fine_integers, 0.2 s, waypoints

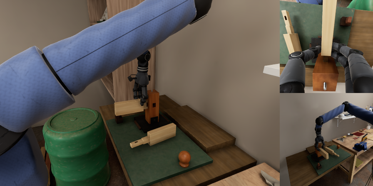R 745 52 170, -7 5 -100, 35 94 2, 24, tips 0 -24 176, 15 23 178, -15 22 178. Base. Camera 104 -658 606, 62 69 -38, 74 -68 -2
74546,5184,17005,-5397,-30172,-574,2395,0,-2400,17628,1517,2251,17778,-1517,2239,17772,0,0,0

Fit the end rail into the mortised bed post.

74922,5077,17199,-5417,-30159,-569,910,0,-260,16798,1517,292,16999,-1517,410,17091,-3,1,-1
